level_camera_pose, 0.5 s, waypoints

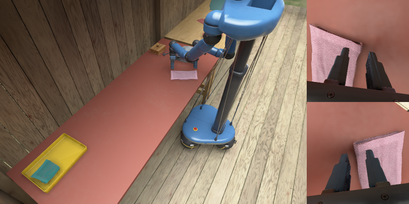R 379 1203 1604, 1 90 -43, 0 -43 -90, 29. L 149 1203 1605, -3 92 -38, 0 38 92, 32. Base. Camera 2055, -2 73 69, 100 3 0
R595801651501590457500457410029 L537801651497592462500538592032 B500500500

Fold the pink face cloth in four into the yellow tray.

R595800651500591460500460409032 L537800651498593464500536593032
